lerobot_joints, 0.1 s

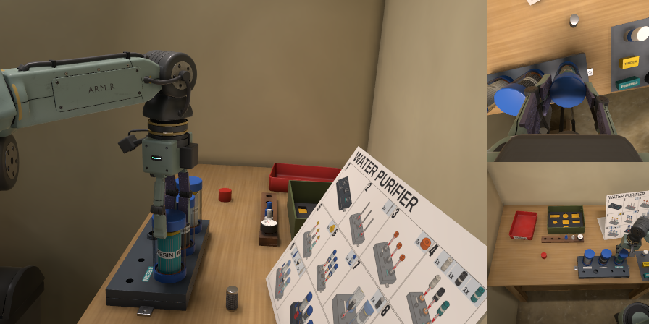R joints 91 110 -71 123 117 -95 63, 559 -150 139, 0 0 -100, -46 -89 0, 56. Torso joints 608. Base. Camera 530 -863 459, 20 94 -29, 98 -20 4
{"j1.pos": 91.4, "j2.pos": 110.1, "j3.pos": -70.5, "j4.pos": 122.8, "j5.pos": 117.3, "j6.pos": -94.5, "j7.pos": 63.4, "grip.pos": 47, "t1.pos": 607.8, "forward.pos": 0.0, "left.pos": 0.0, "turn_left.pos": 0.0}

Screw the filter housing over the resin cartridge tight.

{"j1.pos": 91.6, "j2.pos": 110.9, "j3.pos": -70.9, "j4.pos": 122.7, "j5.pos": 117.8, "j6.pos": -93.8, "j7.pos": 92.5, "grip.pos": 39, "t1.pos": 607.9, "forward.pos": 0.2, "left.pos": 0.1, "turn_left.pos": 0.0}
